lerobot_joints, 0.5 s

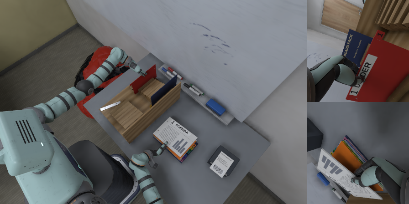R joints 32 49 -62 123 10 -89 -74, 480 -188 836, 100 2 9, 9 -8 -99, 0, tips 13 33 105, 18 43 105, 4 45 105. L joints 67 22 23 30 91 -102 -78, 685 218 896, 40 -31 -86, 0 94 -34, 1, tips 13 -30 105, 17 -44 106, 3 -44 106. Torso joints 230. Base. Camera 308 -381 1872, 26 37 -89, 73 -68 -8
{"right_j1.pos": 31.9, "right_j2.pos": 49.4, "right_j3.pos": -62.1, "right_j4.pos": 122.9, "right_j5.pos": 10.1, "right_j6.pos": -89.4, "right_j7.pos": -73.8, "right_grip.pos": 0, "right_thumb_x.pos": 13.3, "right_thumb_y.pos": 33.3, "right_thumb_z.pos": 104.7, "right_index_x.pos": 18.3, "right_index_y.pos": 43.1, "right_index_z.pos": 105.5, "right_middle_x.pos": 4.2, "right_middle_y.pos": 45.2, "right_middle_z.pos": 104.8, "left_j1.pos": 67.4, "left_j2.pos": 22.2, "left_j3.pos": 23.4, "left_j4.pos": 30.2, "left_j5.pos": 91.0, "left_j6.pos": -101.6, "left_j7.pos": -78.2, "left_grip.pos": 2, "left_thumb_x.pos": 12.8, "left_thumb_y.pos": -29.9, "left_thumb_z.pos": 105.0, "left_index_x.pos": 17.4, "left_index_y.pos": -43.5, "left_index_z.pos": 105.6, "left_middle_x.pos": 3.2, "left_middle_y.pos": -44.1, "left_middle_z.pos": 106.1, "t1.pos": 230.4, "forward.pos": 0.0, "left.pos": 0.0, "turn_left.pos": 0.0}

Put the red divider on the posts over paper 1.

{"right_j1.pos": 31.6, "right_j2.pos": 49.3, "right_j3.pos": -62.4, "right_j4.pos": 122.6, "right_j5.pos": 9.4, "right_j6.pos": -89.2, "right_j7.pos": -73.6, "right_grip.pos": 0, "right_thumb_x.pos": 21.4, "right_thumb_y.pos": 64.3, "right_thumb_z.pos": 87.7, "right_index_x.pos": 14.9, "right_index_y.pos": 21.0, "right_index_z.pos": 92.8, "right_middle_x.pos": 4.2, "right_middle_y.pos": 38.2, "right_middle_z.pos": 101.8, "left_j1.pos": 67.7, "left_j2.pos": 21.4, "left_j3.pos": 15.9, "left_j4.pos": 47.1, "left_j5.pos": 86.4, "left_j6.pos": -109.4, "left_j7.pos": -61.2, "left_grip.pos": 0, "left_thumb_x.pos": 14.8, "left_thumb_y.pos": -47.1, "left_thumb_z.pos": 97.8, "left_index_x.pos": 16.7, "left_index_y.pos": -33.1, "left_index_z.pos": 100.2, "left_middle_x.pos": 3.9, "left_middle_y.pos": -36.9, "left_middle_z.pos": 102.0, "t1.pos": 230.4, "forward.pos": 0.0, "left.pos": 0.0, "turn_left.pos": 0.0}
